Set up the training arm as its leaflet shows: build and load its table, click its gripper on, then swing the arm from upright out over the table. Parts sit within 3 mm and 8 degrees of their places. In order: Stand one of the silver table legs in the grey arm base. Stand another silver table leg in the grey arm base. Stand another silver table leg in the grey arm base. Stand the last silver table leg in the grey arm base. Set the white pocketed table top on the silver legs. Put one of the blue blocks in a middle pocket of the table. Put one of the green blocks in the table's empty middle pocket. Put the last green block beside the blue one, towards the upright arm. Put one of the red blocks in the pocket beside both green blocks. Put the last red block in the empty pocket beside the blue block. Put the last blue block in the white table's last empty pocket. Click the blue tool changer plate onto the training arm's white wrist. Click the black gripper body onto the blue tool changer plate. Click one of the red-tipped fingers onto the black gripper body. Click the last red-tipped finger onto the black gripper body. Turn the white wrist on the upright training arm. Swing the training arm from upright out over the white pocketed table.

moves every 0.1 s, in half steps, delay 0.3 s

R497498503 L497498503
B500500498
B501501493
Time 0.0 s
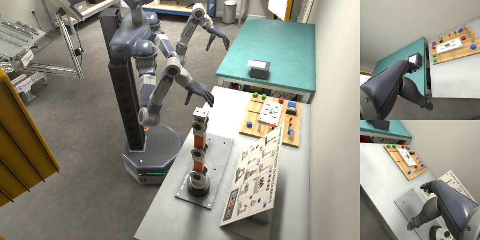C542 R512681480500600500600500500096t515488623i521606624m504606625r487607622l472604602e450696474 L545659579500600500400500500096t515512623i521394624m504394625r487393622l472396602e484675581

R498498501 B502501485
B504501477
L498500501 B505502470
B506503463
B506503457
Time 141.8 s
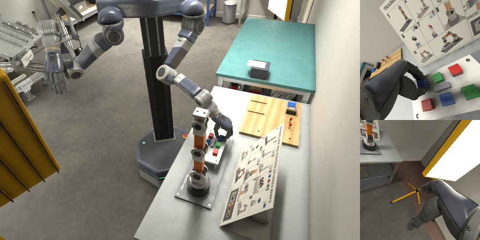C542 R362645476500600500518500402096t515488623i521606624m504606625r487607622l472604602e345661537 L541722459499600498404500527018t515472624i524441626m506438625r490458556l478458551e472673534

hold
L501498504t501494499i499504499m500502500
Lt500501500i500501500m500501500
Lt500502500i500499500m500499500
Lt500503500i500497500m500497500
Lt500503500i500496500m500495500
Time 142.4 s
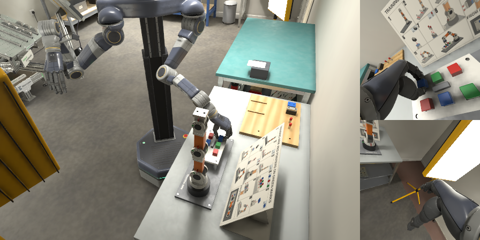C542 R362645476500600500518500402096t515488623i521606624m504606625r487607622l472604602e345661537 L541722459501600498404501527019t514473625i524440626m506438626r490458556l478458551e472673534

L501498502t500506500i500489500m500492500r500501502l500501501
Lt501504500i500489499r501503503l501502505
Lt501502500i499492499r500501506l500501504
Li499497499m500498500r500501504l501502504
Lt500499500r500500503l501501504
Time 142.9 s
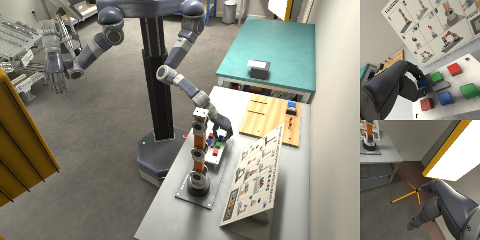C542 R362645476500600500518500402096t515488623i521606624m504606625r487607622l472604602e345661537 L541722459500600498404501527034t514479625i524430626m506430625r490459558l478460552e472673534

L501490502t500506500i500494500m500492500r500500502l501501504
L501474502t500515500i500485500m500484500r500500502
L509454508t500516500i500485500m500484500r500500502e490482488
L524436517r500500502
L547440532501502502500r500500502l500500501
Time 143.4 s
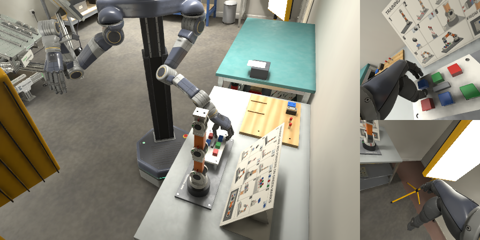C542 R362645476500600500518500402096t515488623i521606624m504606625r487607622l472604602e345661537 L541719459500600498404501527048t515484625i524421625m506421626r490460563l479461559e472673534

L572462550
L588484560500502500500
L593498563e531512487
L593506563502502499500e536510484
L592510562502504499500
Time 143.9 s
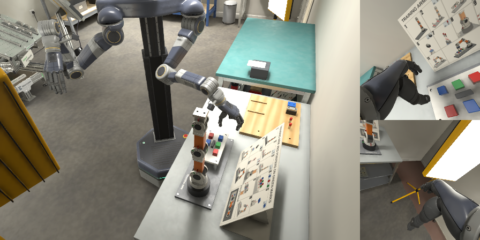C542 R362645476500600500518500402096t515488623i521606624m504606625r487607622l472604602e345661537 L555707469500600499404500528069t515496625i523412625m506411625r490460566l479461560e474671530

L590512563
L592512565500502500500
L592512562
L592512562500502500500e563506482
L591512560500504500500e567504481
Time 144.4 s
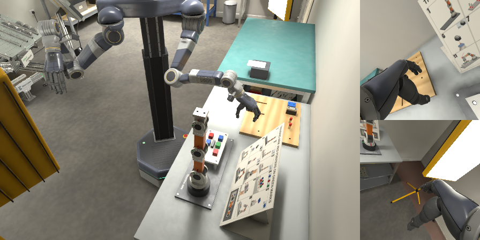C542 R362645476500600500518500402096t515488623i521606624m504606625r487607622l472604602e345661537 L580710486500600500405500531069t515496625i523412625m506411625r490460566l479461560e486675526

L590514563e573504485
L590514563499502498500e576502489
L592512562499502498500e579496492
L590512563e583492494
L589512562500502500500e587490499
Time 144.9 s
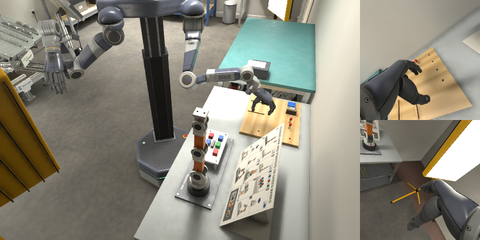C542 R362645476500600500518500402096t515488623i521606624m504606625r487607622l472604602e345661537 L605714502500600500406500533069t515496625i523412625m506411625r490460566l479461560e506676522

L589512562e589486505
L591512560499502498500e591482511
L591512560499504498500e592478518
L589512562e593474525
L589512562500502497500e592472533
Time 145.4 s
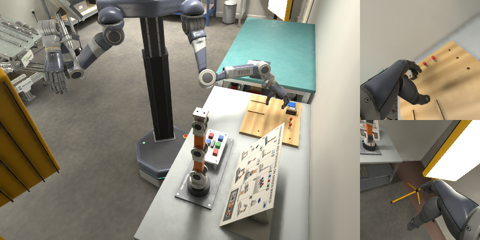C542 R362645476500600500518500402096t515488623i521606624m504606625r487607622l472604602e345661537 L627717517499600500406499535069t515496625i523412625m506411625r490460566l479461560e526673521

L591514560500502497500e592470543
L587516558e589466552
L579516552499502498500
L561518540
L536520525
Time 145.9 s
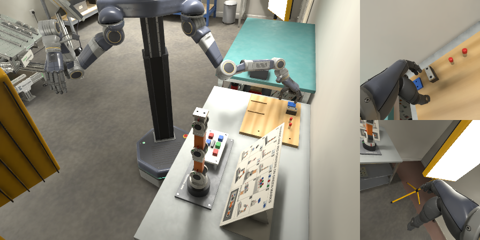C542 R362645476500600500518500402096t515488623i521606624m504606625r487607622l472604602e345661537 L654722535499600500407499537069t515496625i523412625m506411625r490460566l479461560e556664533

L516516510502500499500
L506506501
hold
hold
hold
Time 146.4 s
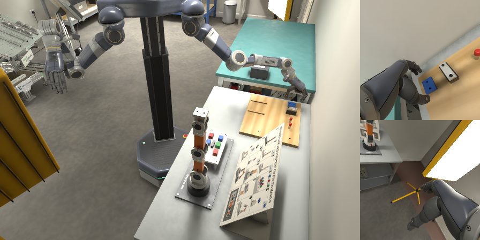C542 R363645477500600500518500402096t515488623i521606624m504606625r487607622l472604602e345661537 L663726542499600500408499538069t515496625i523412625m506411625r490460566l479461560e566660543

hold
hold
hold
L496498501
hold
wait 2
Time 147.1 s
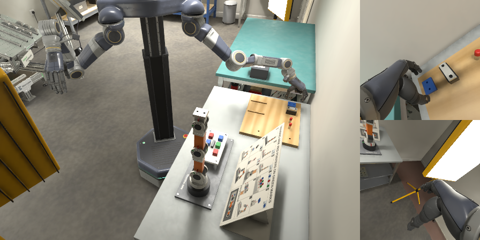C542 R363645476500600500518500402096t515488623i521606624m504606625r487607622l472604602e345661537 L663726541500600500408499538069t515496625i523412625m506411625r490460566l479461560e566660542

L497512500499502498500t500496500i500506500m500505500
L497526500
L497538503m500505500
L498538501t500496500i500505500m500505500
L498532501i500505500m500505500
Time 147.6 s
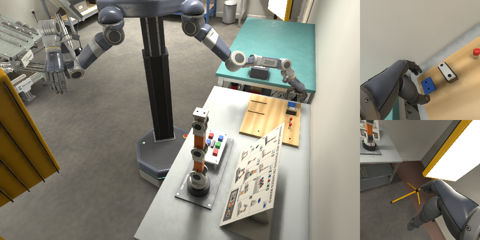C542 R362645476500600500518500402096t515488623i521606624m504606625r487607622l472604602e345661537 L663728541500600500408500539065t515494625i523415625m506413626r490460566l479461560e566660542

L498520501t500497500i500505500m500505500
L498510501t500496500i500505500m500505500
Lt500496500i500505500m500505500
Lt500496500i500505500m500505500
Lt500496500i500499500m500506500
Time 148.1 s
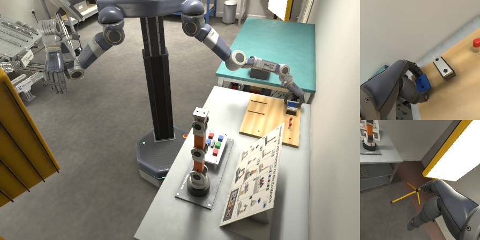C542 R363645476500600500518500402096t515488623i521606624m504606625r487607622l472604602e345661537 L663736541500600500408500539053t515489625i523422625m506421626r490460566l479461560e567662547

Lt500495500i500499500m500501500
Lt500495500
Li500503500m500504499
Lt501485497i499508499m500511497r500500498l500499498
Lt502475494i499514498m499516495r500500497l501500497
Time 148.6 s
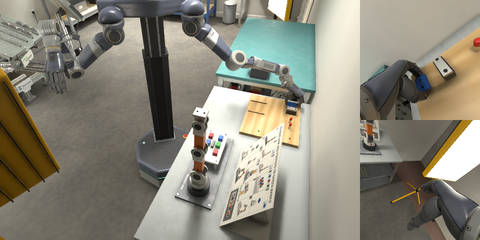C542 R362645476500600500518500402096t515488623i521606624m504606625r487607622l472604602e345661537 L663736541500600500408500539044t515483625i524424625m506424626r490460566l479461560e567662547

Lt502472492i499514497m499516494l501499497
Lt502471492i499515496m499518494r500500497l501499497
Lr500500497
Li499515497l500500498
Lm500517495r500500497l500500498
L498494501
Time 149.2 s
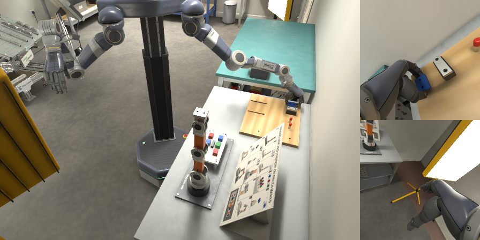C542 R363645476500600500518500402096t515488623i521606624m504606625r487607622l472604602e345661537 L663736541500600500408500539040t516482624i524426625m506427625r490460561l479460556e567662547

L498482501t501471492r500499497l500499498
L498468501
L498446501
L498428501r500499499l500499498
L498412501e498480466
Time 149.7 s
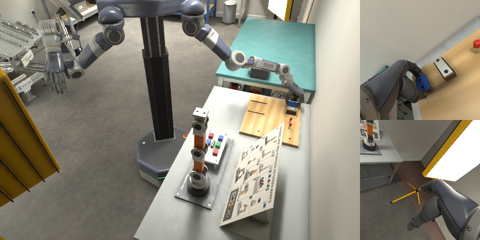C542 R363645476500600500518500402096t515488623i521606624m504606625r487607622l472604602e345661537 L663734541500600500408500539040t515482625i524427625m507427626r490459558l479459553e566662546

L498406501e502474467
L498410501t502470492r499499499e505474475
L500422503
L500440503
L498458501
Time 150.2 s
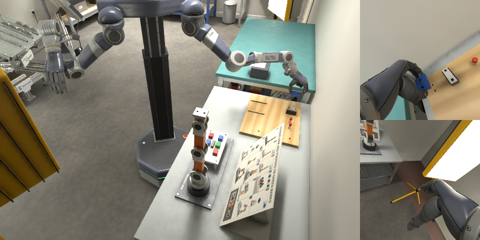C542 R362645476500600500518500402096t515488623i521606624m504606625r487607622l472604602e345661537 L663713541501600500408501539040t515482624i524427625m507427626r490458557l478458551e565658538

L498478501
hold
hold
hold
B504498501
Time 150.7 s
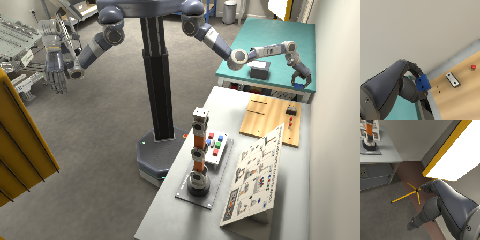C542 R362645476500600500518500402096t515488623i521606624m504606625r487607622l472604602e345661537 L663701541500600500408500539040t515482625i524427625m507427626r490458556l478458551e566654535

B514491503
Lt503470492r500499500 B527482507
B537476509
B539475510
B534478508
B522485506
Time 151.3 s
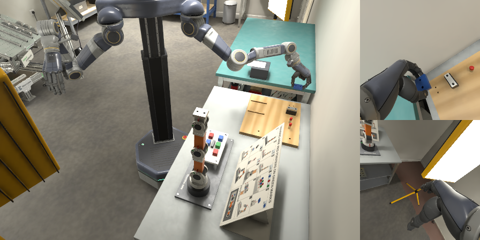C542 R362644471500600499519499402096t515488623i521606624m504606625r487607622l472604602e343661529 L661702539500600499407500538040t515482625i524427625m507427626r490458556l478458551e563654530

hold
hold
hold
hold
hold
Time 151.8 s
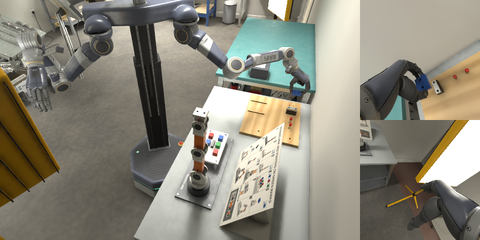C542 R356646450500600501521501402096t515488623i521606624m504606625r487607622l472604602e338661511 L654701525501600500407500536040t515482625i524427625m507427626r490457556l478458551e558654517

hold
hold
hold
hold
hold
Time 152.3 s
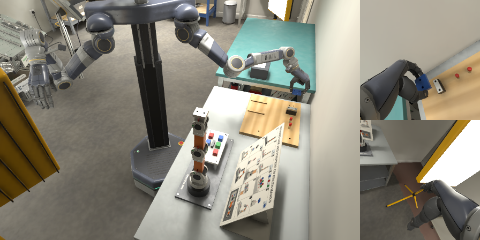C542 R357645450500600500521500402096t515488623i521606624m504606625r487607622l472604602e338661511 L655701526500600500407500536040t515482625i524427625m507427626r490457556l478458551e558654517

L487490490
L474478477
L458466465
L445456457
L435450449
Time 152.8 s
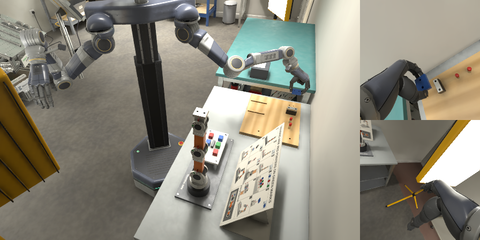C542 R357645451500600500521500402096t515488623i521606624m504606625r487607622l472604602e338661511 L654701526500600500407500536040t515482625i524427625m507427626r490457556l478458551e557654516

L432446445
L429444442e447500451
L429444442e448494452
L430444443500502503500e449492457
L430444443e450492464
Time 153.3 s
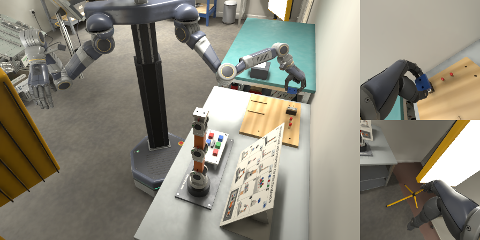C542 R357645451500600500521500402096t515488623i521606624m504606625r487607622l472604602e338661511 L640689513501600500407501536040t515482625i524427625m507427626r490457556l478458551e545658504

L432444442e449492466
L432444442e448490468
L430444443e449488469
L430442443e452486472
L432444442500502500500e451484475
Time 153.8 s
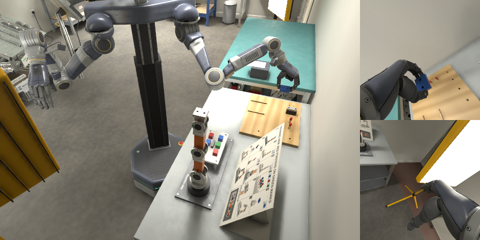C542 R357645451500600500521500402096t515488623i521606624m504606625r487607622l472604602e338661511 L621674497501600500407501536040t515482625i524427625m507427626r490457556l478458551e531656493

L432444442
L430444443
L432444445
L432448442
L431452440
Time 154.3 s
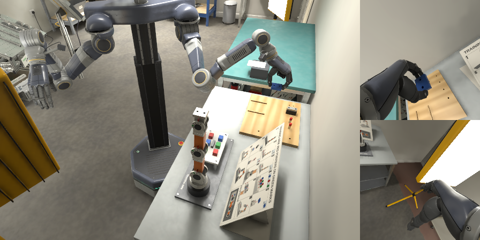C542 R357645451500600500521500402096t515488623i521606624m504606625r487607622l472604602e338661511 L600657479501600500407501537040t515482625i524427625m507427626r490457556l478458551e515652484

L429456439
L427458439
L427460439t504470492e453476490
L427462439e451474491
L425466437500502503500
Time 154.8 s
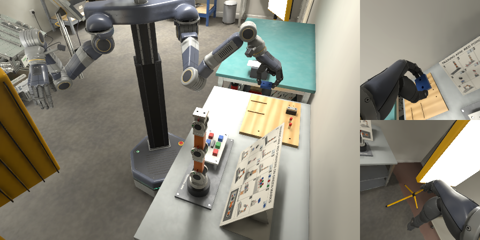C542 R357645451500600500521500402096t515488623i521606624m504606625r487607622l472604602e338661511 L582645464501600500407501537040t515482625i524427625m507427626r490457556l478458551e505648481

L425468437
L425468437
L425470437
L425470437t501470492m499515495
L425470437500502500500
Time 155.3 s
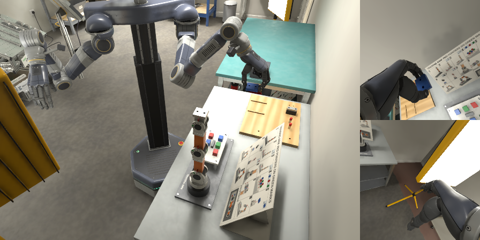C542 R357645451500600500521500402096t515488623i521606624m504606625r487607622l472604602e338661511 L559634444500600500407500538040t517482625i524427625m507428626r490457556l478458551e491640479

L425470437
L425468437
L425468437e474450500
L425470437t500470492
L424472438498502501500
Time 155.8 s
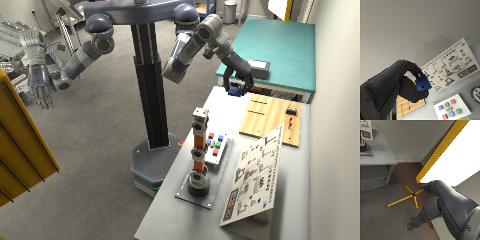C542 R357645451500600500521500402096t515488623i521606624m504606625r487607622l472604602e338661511 L540627428500600501408500538040t517482625i524427625m506427626r490457556l478458551e485633479

L427472439
L432476442
L440482448
L459496466
L479508484
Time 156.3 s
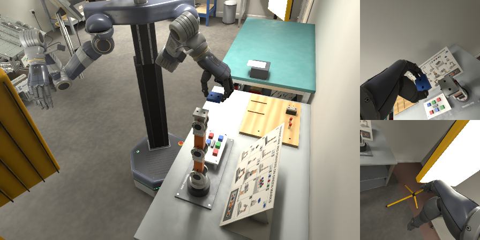C542 R357645451500600500521500402096t515488623i521606624m504606625r487607622l472604602e338661511 L517618408500600501408500539040t516482625i524427625m506427626r490457556l478458551e481613479

L493510495
hold
L501500504
hold
hold
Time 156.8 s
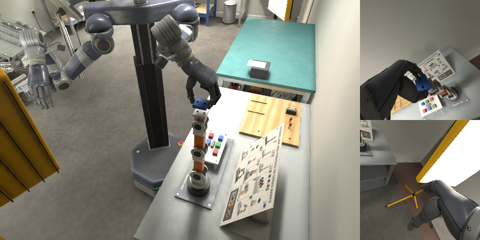C542 R357645451500600500521500402096t515488623i521606624m504606625r487607622l472604602e338661511 L509618400500600500408500539040t516482625i524427625m506427626r490457556l478458551e483607479

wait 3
L507500505
hold
L505498506
hold
hold
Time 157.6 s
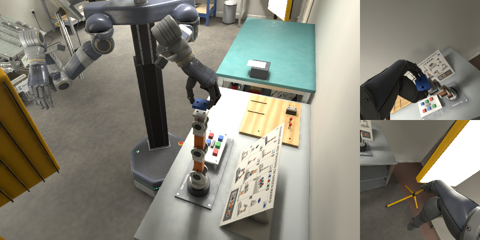C542 R357645451500600500521500402096t515488623i521606624m504606625r487607622l472604602e338661511 L509618400500600500408500539040t516482625i524427625m506427626r490457556l478458551e483607479

hold
hold
Lt500470492
hold
hold
L500512503
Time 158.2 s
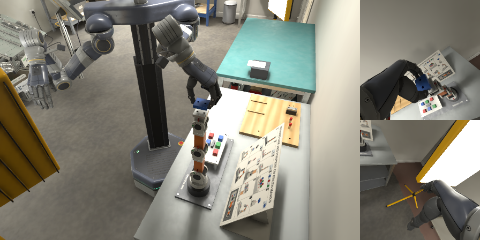C542 R357645451500600500521500402096t515488623i521606624m504606625r487607622l472604602e338661511 L509618401500600500408500539040t516482625i524427625m506427626r490457556l478458551e483608479

L497526503499502498500
L497526503
L501516504
L504512505
L504510505
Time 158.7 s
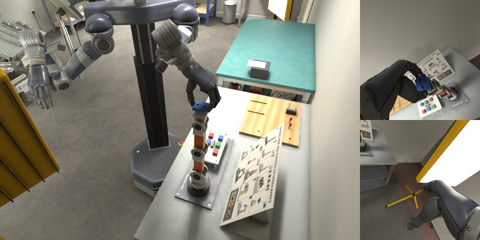C542 R357645451500600500521500402096t515488623i521606624m504606625r487607622l472604602e338661511 L508623400501600500408501540040t514482624i524427625m506427626r490457556l478458551e481612479

L503510503
L501510504t503470492
L501510504
L503512503
hold
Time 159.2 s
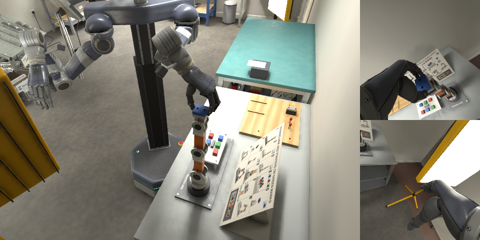C542 R357645451500600500521500402096t515488623i521606624m504606625r487607622l472604602e338661511 L509625400501600499408501540040t514482624i524427625m507427626r490457556l478458551e480615479

hold
hold
L503504503t502478495i498511498m500512497r500500499
L503500503t502483497i498508499m500509498
L503498503501500502500t501487498i499506499m500507498
Lt501489498i499504499m499506498
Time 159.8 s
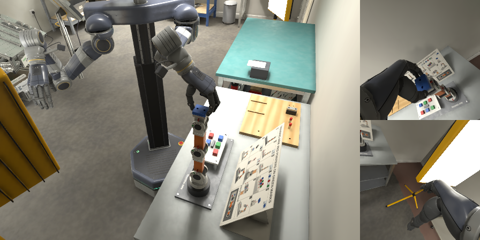C542 R357645451500600500521500402096t515488623i521606624m504606625r487607622l472604602e338661511 L509625400501600499408501540040t515482625i524427625m507427626r490457556l478458551e480616479

L502498506t501491499i500503499m499505499
L502496506t501492499m500504499r500500501l500500501
Lt501494499i500502499m500504499r500501502l501501502
Li500502500r500501503l501501503
Lt501495499r500501503l501501503
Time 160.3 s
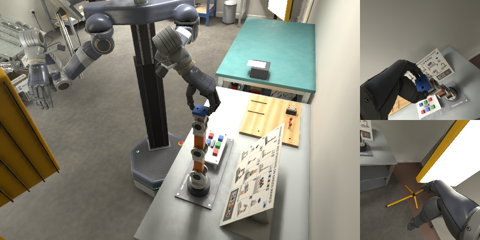C542 R357645451500600500521500402096t515488623i521606624m504606625r487607622l472604602e338661511 L509625400500600500408500540042t515483625i524426625m507426626r490457556l478458551e480615479

Lr500501503
Lt500496500i500501500m500503499r500500501
L501496504t500499500m500501500r500500499l500500499
Lt500501500i500499500m500499500
Lt500502500i500498500m500498500
Lt500503500i500496500m500497500
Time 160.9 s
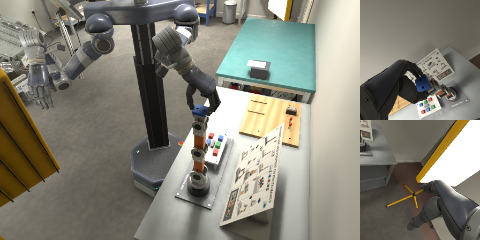C542 R357645451500600500521500402096t515488623i521606624m504606625r487607622l472604602e338661511 L509625400500600500408500540043t515484624i524426625m507426626r490459560l479460554e480615479

Lt500504500i500495500m500496500
Lt500505500i500492500m500491499r500500502l500500502
Lt500503500r500500503
Lm499495499r500500504l501502503
Ll501502503
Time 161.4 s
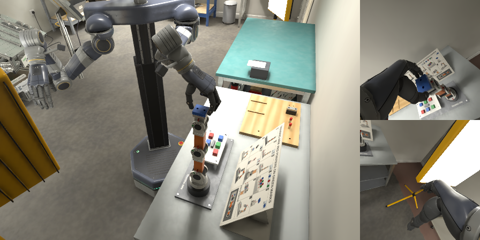C542 R357645451500600500521500402096t515488623i521606624m504606625r487607622l472604602e338661511 L509624401500600500408500540051t515488624i524421626m507422626r490459559l478460553e480614479

L501488504t500507500i500493500m500493500r500500502l501501503
L501472504t500510500i500490500m500490500r500500502
L512456511m500492500r500500502
L529448526l500500501
L547464542r500501501l500500501e497506500
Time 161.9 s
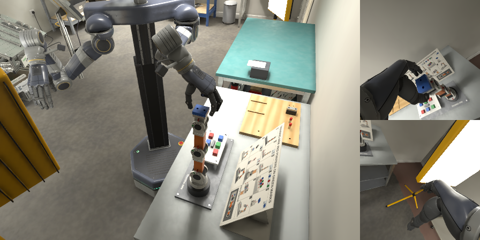C542 R357645451500600500521500402096t515488623i521606624m504606625r487607622l472604602e338661511 L508623400500600500408500540066t515493625i524413626m506412625r490459563l479461558e481612479

L564500556r500501501
L573532564
L577544566
L578550563
L575554563
